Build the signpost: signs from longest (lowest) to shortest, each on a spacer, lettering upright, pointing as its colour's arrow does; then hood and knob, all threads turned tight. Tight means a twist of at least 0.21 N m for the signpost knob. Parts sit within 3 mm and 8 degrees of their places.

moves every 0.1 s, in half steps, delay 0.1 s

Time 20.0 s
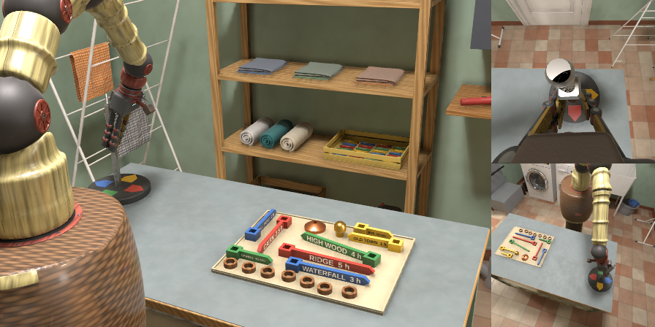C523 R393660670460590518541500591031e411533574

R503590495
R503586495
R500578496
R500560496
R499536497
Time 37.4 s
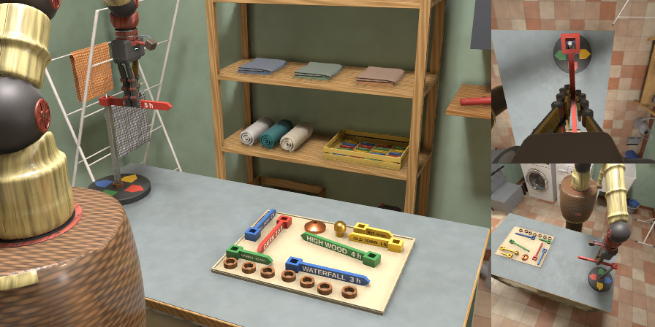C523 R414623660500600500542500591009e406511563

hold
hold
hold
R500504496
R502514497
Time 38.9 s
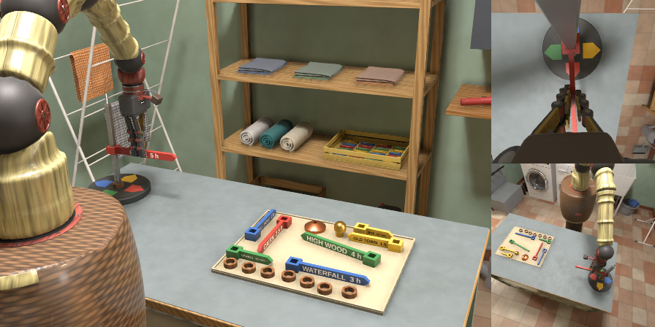C523 R414664660500600499542501591009e407532574

R502588497
R500580496
R502562497
R502542497
R502522497
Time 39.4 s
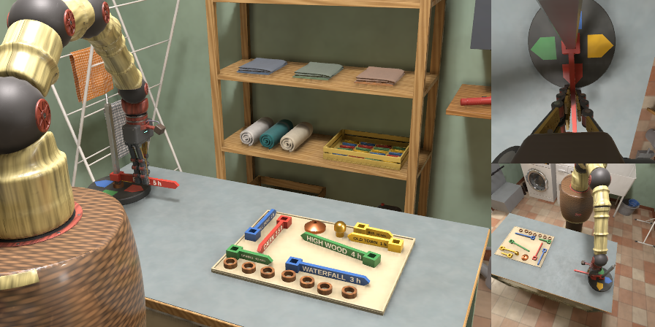C523 R414685660500600499542501591009e408548578

R500508496
R502500497
hold
hold
R501498498500500500521
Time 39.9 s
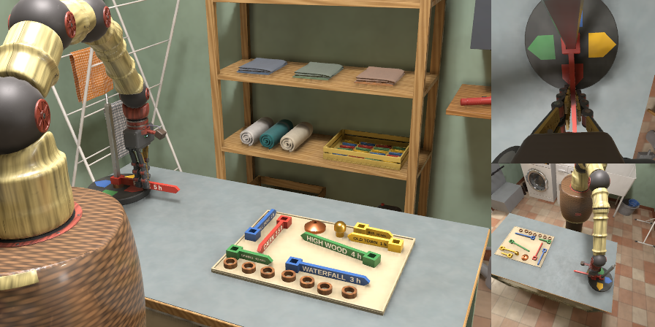C523 R414687660500600500542500591009e408550579

hold
hold
hold
hold
hold
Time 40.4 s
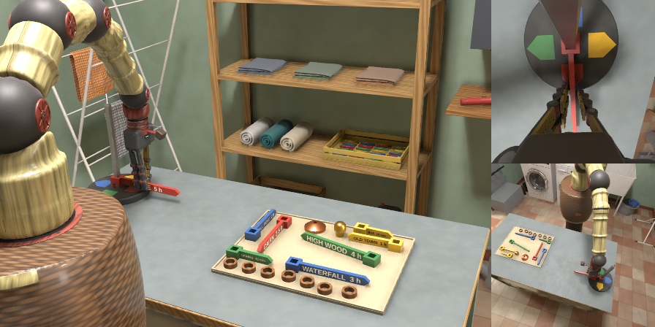C523 R414688660500600500542500591025e408551579

hold
hold
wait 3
R502486497
R504474493
R513456485
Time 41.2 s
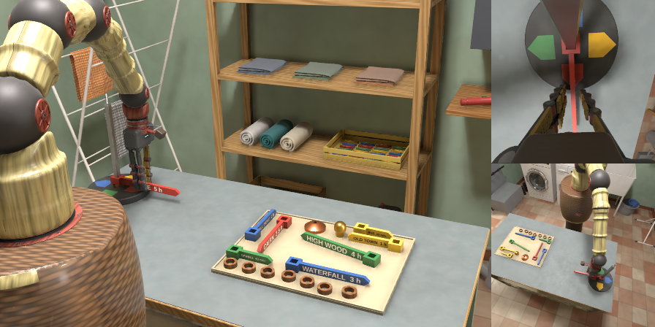C523 R415686660500600500542500591030e408550579

R523448472
R542450451
R562460429500500500503
R579474412
R587484402498500499505
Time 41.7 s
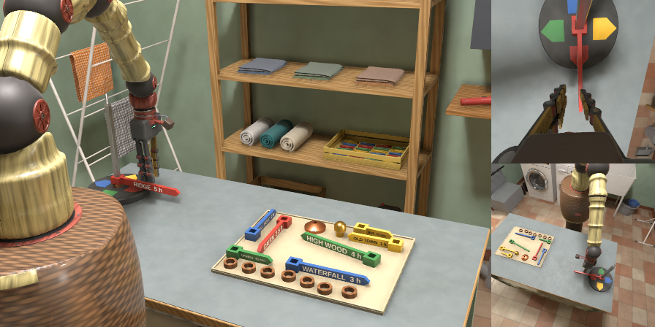C523 R424676649500600501542499591030e413536573

R588492396
R589492399498502499500
R589492399
R589492399
R588492396
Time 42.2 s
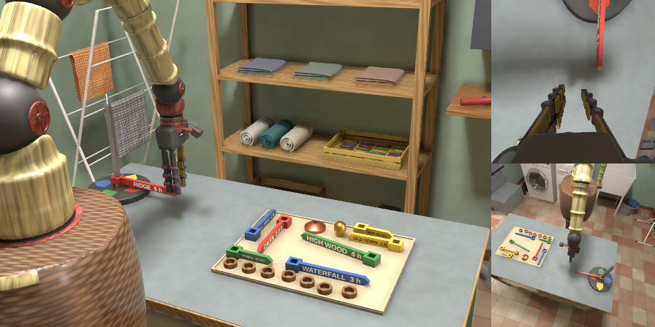C523 R447674624500600501543499590035e426524561

R589492399498502499504
R589492399
R589492399498500499505
R587492398498500499500
R587492398498502499504
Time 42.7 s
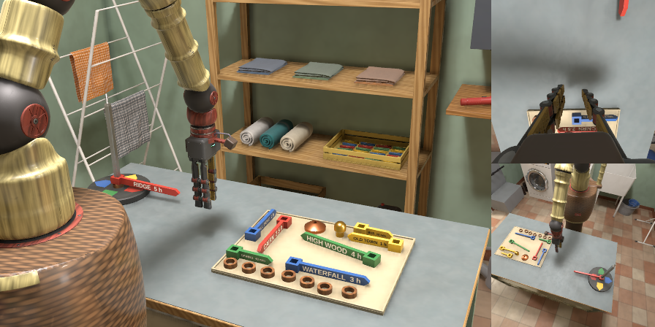C523 R470673598500600501543499590040e440516549

R587492398
R588492401
R588492401
R586492400
R587492398
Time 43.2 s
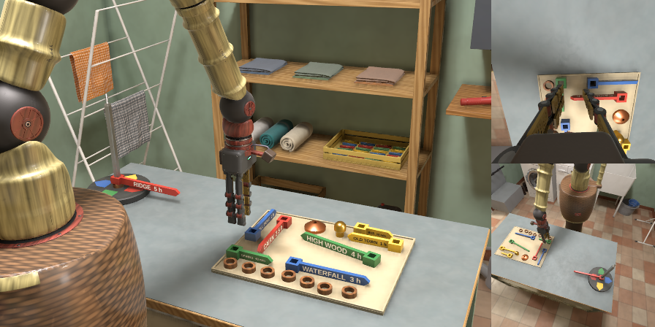C523 R492672572500600501544500590042e454513534

R586494400498502499503
R584500403
R580508410
R573518418
R566526425
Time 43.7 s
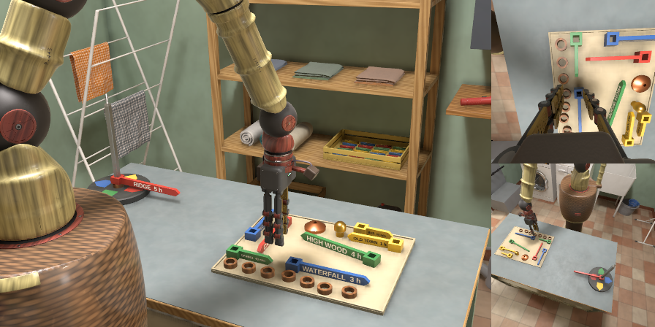C523 R514673547499600501545500589042e468513519

R555530437
R543528449
R529520466
R517512478
R508504491
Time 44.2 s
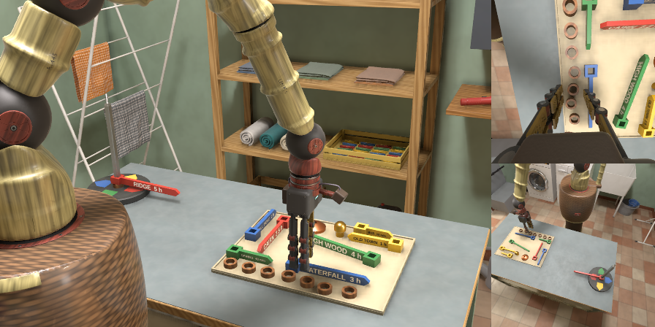C523 R526680534499600500545500589045e477520511

hold
hold
hold
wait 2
R496496500
R495496501
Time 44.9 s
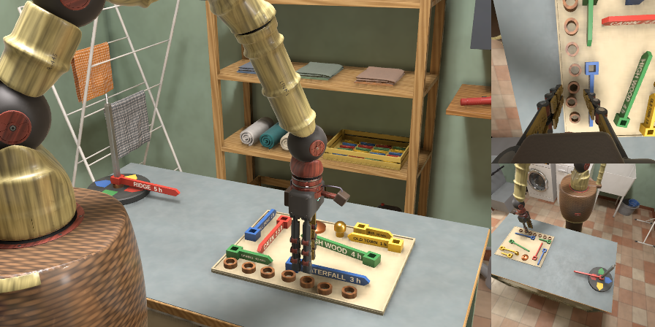C523 R526681533500600500545500589045e478521511

hold
hold
hold
R498504499
R498512499
R498528499
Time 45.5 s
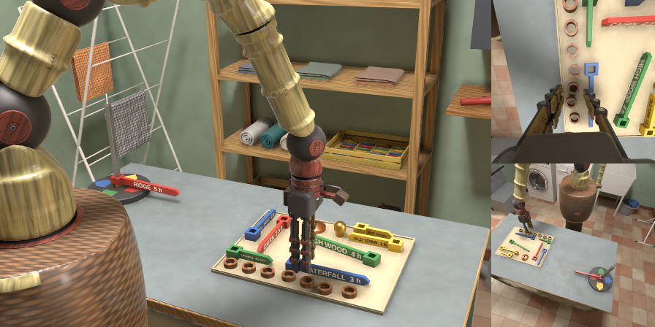C523 R526681534500600500545500589045e478521511

R498540499
R497546501
R497540501
R497526498
R498512496
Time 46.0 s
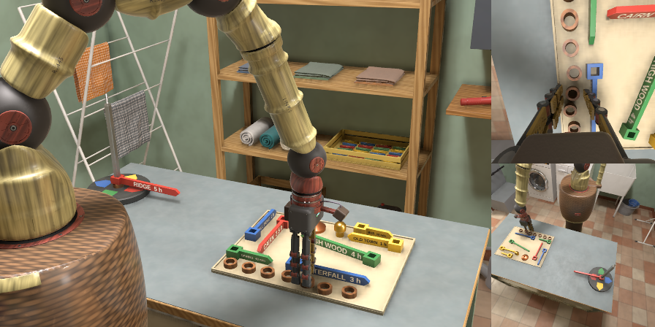C523 R526691534500600500545501589045e482530513

R497502498
R497500498
R497500498500500500484
hold
hold
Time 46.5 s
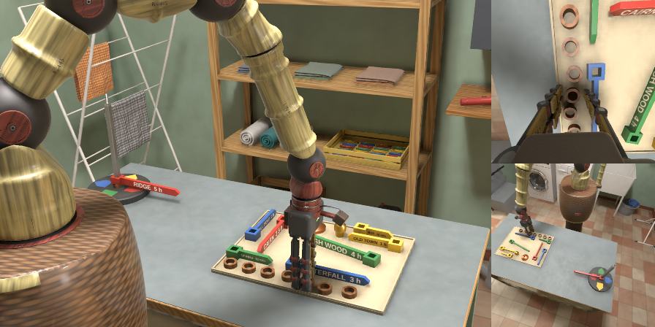C523 R526693534500600500545500589045e482531513

hold
hold
hold
hold
hold
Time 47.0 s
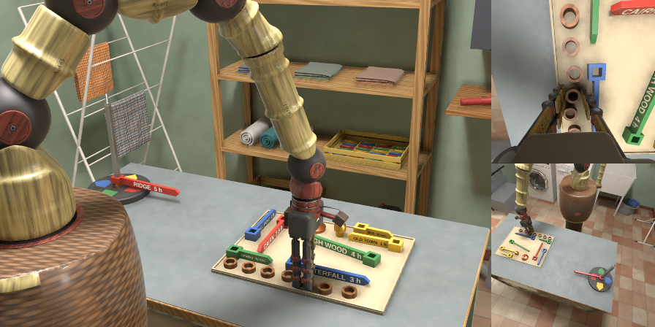C523 R526694534500600499545501589033e483532513

hold
hold
R497486498
R498472499
R500450504
R500434512
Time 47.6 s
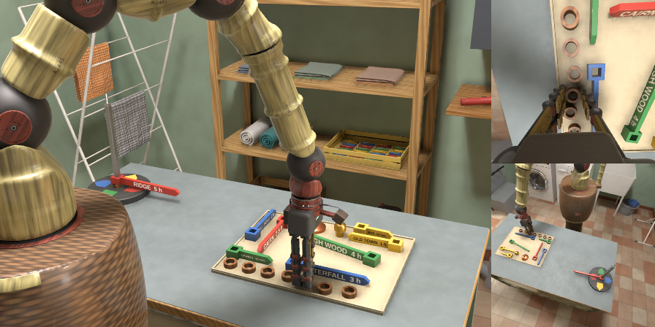C523 R526692534500600500545500589032e482530513

R502426533
R502426557
R504434588
R501444609
R488452620
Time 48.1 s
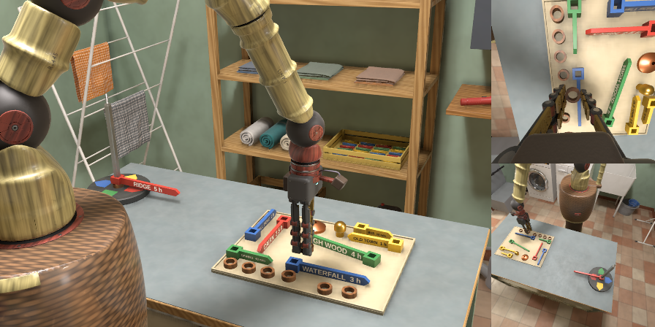C523 R527675545500600500545500589032e475519517

R473452618
R452446611502498501500
R436442602
R421440593
R410444584
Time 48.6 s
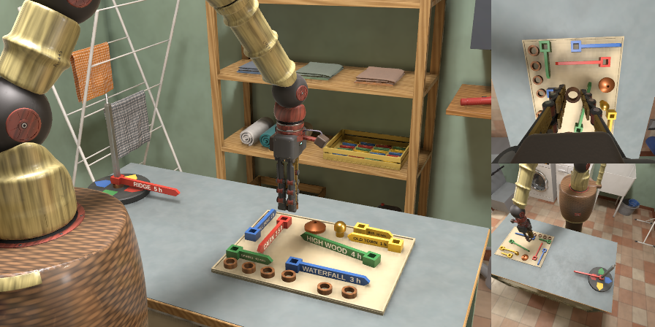C523 R519662575500600499544501590032e465515530

R402444577
R396444572
R395442569
R394442568502498501500
R392444567
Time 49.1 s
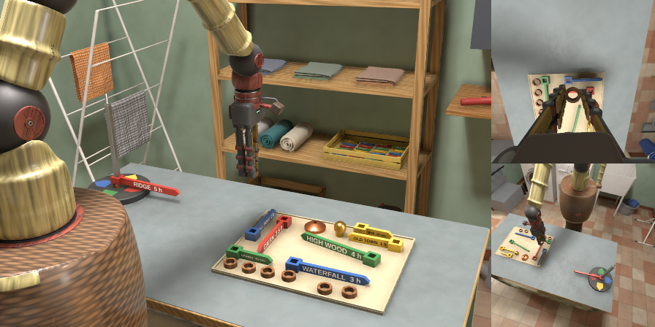C523 R494648596500600500544500590032e448505537

R392444567
R392444567
R391444564
R393442565
R392442567
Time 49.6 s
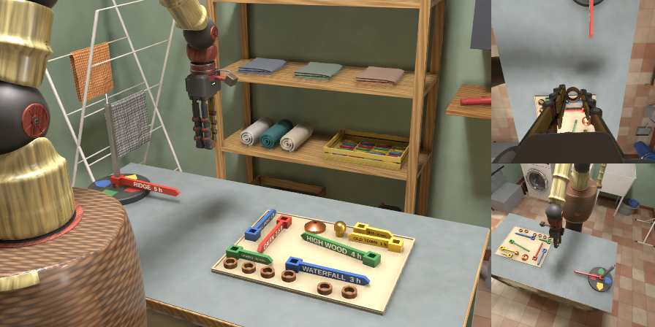C523 R467635613500600500543500590032e431498541

R392444567500498500500
R392444567
R393444565
R395446566
R396446567
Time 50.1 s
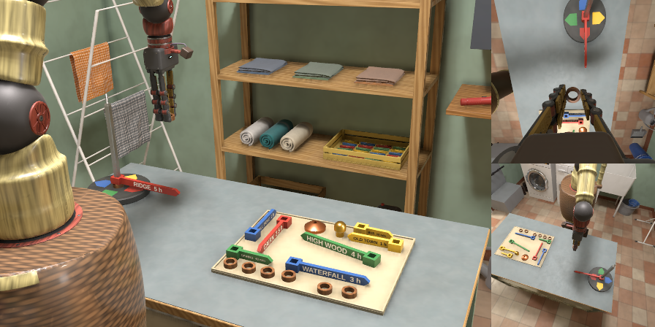C523 R439621631501600500543500590032e417495545

R395448569
R396454572501498503500
R397462574
R398474580
R402482582
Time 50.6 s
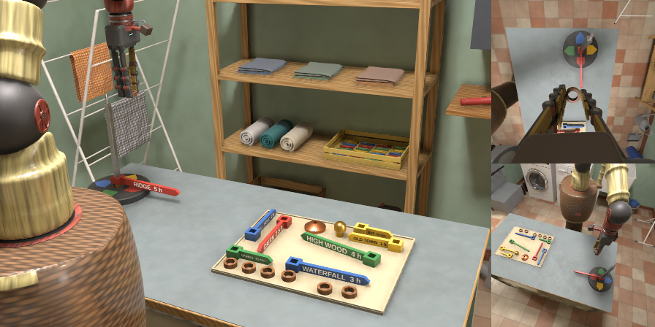C523 R412609650501600499542500591032e405499553

R411494578
R422500570
R440504555
R458502540
R477500524
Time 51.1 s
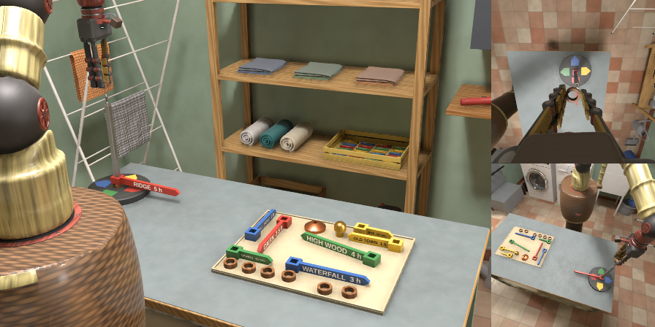C523 R389608670501600499542501591032e395514567

R489498512
hold
hold
hold
hold
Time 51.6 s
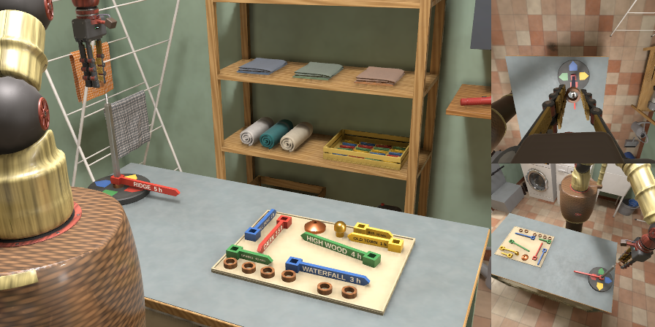C523 R386609673500600500542500591032e393518570

hold
hold
hold
R505496496
hold
hold
R503496495
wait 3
